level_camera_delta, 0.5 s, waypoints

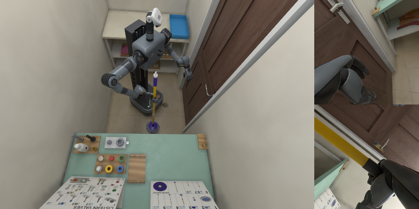R 58 1083 526, 32 3 -95, 95 0 32, 33, tips 17 -10 123, 24 40 67, 6 39 66, -13 36 60. L 413 1223 946, 0 100 -1, -60 1 80, 44, tips 17 -17 123, 26 -77 124, 6 -77 125, -15 -78 121. Base. Camera 2051, 6 90 44, 100 -6 0

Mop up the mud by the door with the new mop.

R499500499502500502503t500500500i500502497m500503496r500502498 L500500499500500500499t500500500i500500500m500500500r500500500 B478499561
